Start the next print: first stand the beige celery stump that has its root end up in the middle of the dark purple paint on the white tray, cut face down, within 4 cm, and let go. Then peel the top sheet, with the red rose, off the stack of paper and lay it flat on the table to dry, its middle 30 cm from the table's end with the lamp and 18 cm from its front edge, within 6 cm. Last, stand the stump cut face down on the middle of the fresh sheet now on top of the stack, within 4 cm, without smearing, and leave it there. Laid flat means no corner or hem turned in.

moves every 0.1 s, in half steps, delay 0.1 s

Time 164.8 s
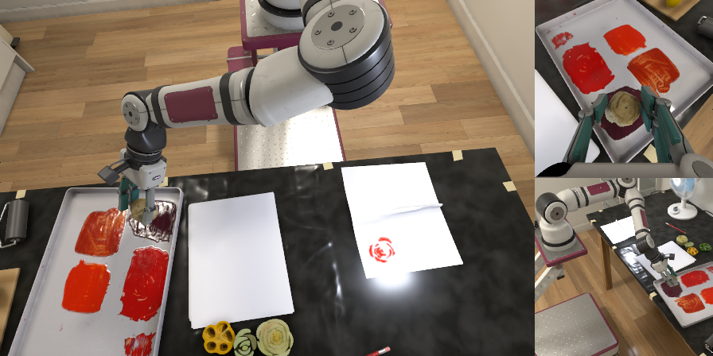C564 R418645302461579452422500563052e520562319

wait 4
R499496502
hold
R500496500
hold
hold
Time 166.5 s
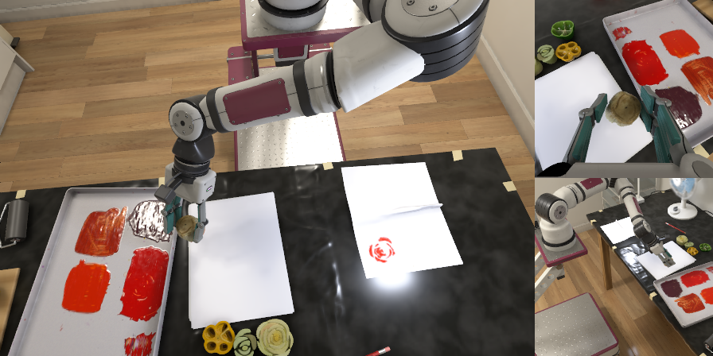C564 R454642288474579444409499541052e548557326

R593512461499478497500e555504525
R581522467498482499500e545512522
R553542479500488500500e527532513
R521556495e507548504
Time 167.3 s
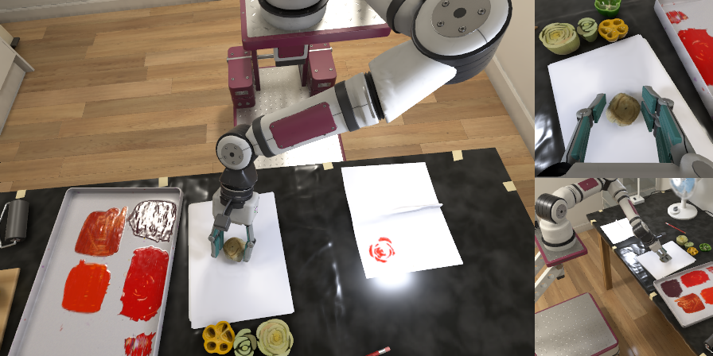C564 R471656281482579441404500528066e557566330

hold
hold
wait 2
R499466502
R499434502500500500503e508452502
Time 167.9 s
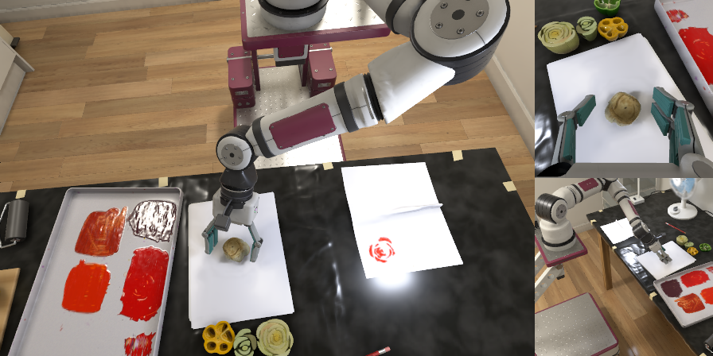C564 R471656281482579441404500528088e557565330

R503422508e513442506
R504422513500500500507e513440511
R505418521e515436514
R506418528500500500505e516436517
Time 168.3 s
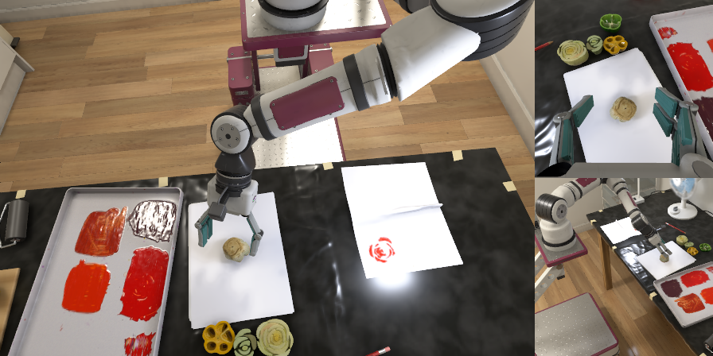C564 R472639283482579441404500529095e560552332

R509416531e516432521
R507424530e513436522
R504450518e508460515
hold
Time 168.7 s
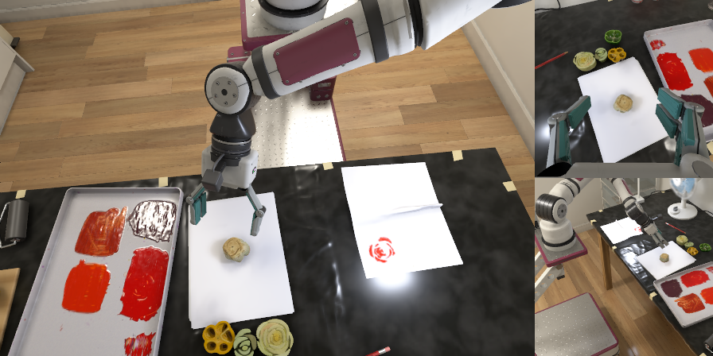C564 R473623289482578441404500529100e563539336

hold
hold
hold
hold
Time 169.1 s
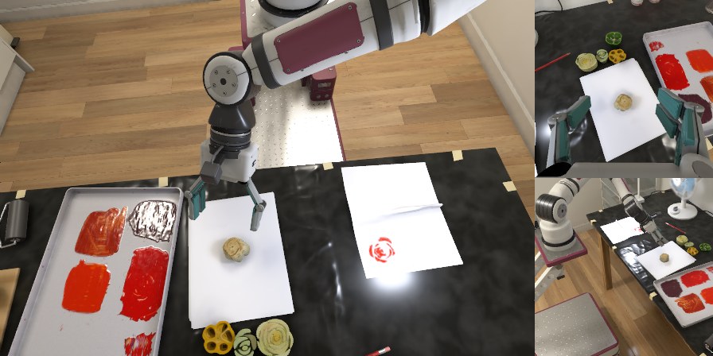C564 R474622289482579441404500529100e563539336

hold
hold
hold
hold
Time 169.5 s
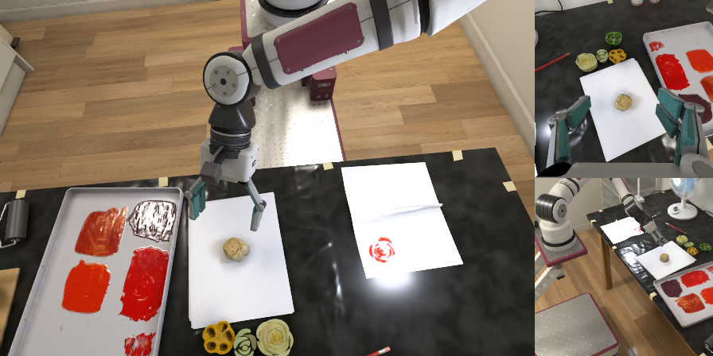C564 R474622289482579441404500529100e563539336

hold
hold
hold
hold
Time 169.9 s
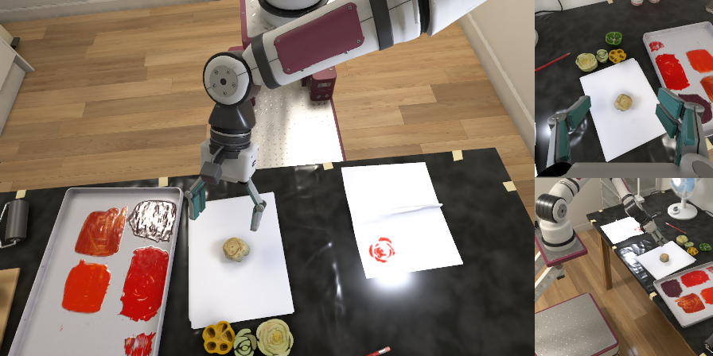C564 R474622289482579441404500529100e563539336

done
